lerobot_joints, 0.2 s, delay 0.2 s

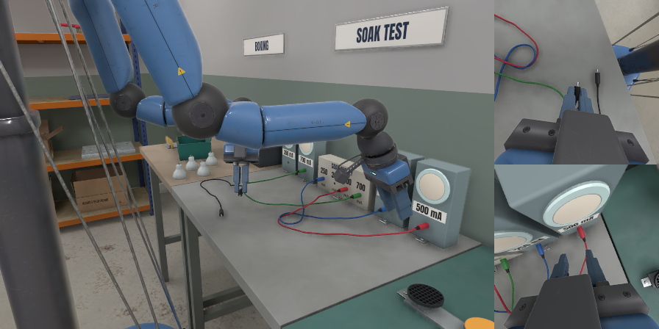R joints 16 15 77 1 -67 -3, 602 -357 82, 41 -10 -91, -23 -97 0, 35. L joints -24 6 84 25 -94 -97, 384 -26 59, -23 -36 -90, -84 54 0, 11. Torso joints 770. Base. Camera 11 -802 392, 43 85 -29, 89 -46 -2
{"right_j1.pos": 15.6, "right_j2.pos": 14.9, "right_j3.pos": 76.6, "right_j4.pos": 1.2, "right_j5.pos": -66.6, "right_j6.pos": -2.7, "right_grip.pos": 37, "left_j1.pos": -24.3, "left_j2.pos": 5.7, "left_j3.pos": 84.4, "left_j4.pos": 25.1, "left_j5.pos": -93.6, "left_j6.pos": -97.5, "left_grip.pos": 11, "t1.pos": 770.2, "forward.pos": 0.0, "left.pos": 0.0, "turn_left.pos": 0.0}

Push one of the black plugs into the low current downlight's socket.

{"right_j1.pos": 5.7, "right_j2.pos": 6.7, "right_j3.pos": 87.1, "right_j4.pos": -10.0, "right_j5.pos": -72.5, "right_j6.pos": 25.9, "right_grip.pos": 37, "left_j1.pos": -18.4, "left_j2.pos": 4.0, "left_j3.pos": 88.2, "left_j4.pos": 25.6, "left_j5.pos": -90.5, "left_j6.pos": -86.3, "left_grip.pos": 0, "t1.pos": 770.2, "forward.pos": -0.1, "left.pos": 0.1, "turn_left.pos": 0.0}
